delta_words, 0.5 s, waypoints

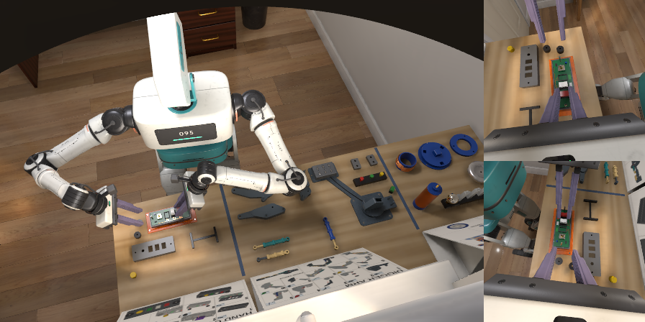R -385 1210 482, 49 87 10, 20 0 -98, 39. L -253 1249 525, -48 87 -14, -25 1 97, 21. Base. Camera 2062, -1 86 51, 100 2 0

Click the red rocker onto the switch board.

R left 1 down 1 near 1 tipaway 0 L down 8 tipaway 0 close 21 B500500500
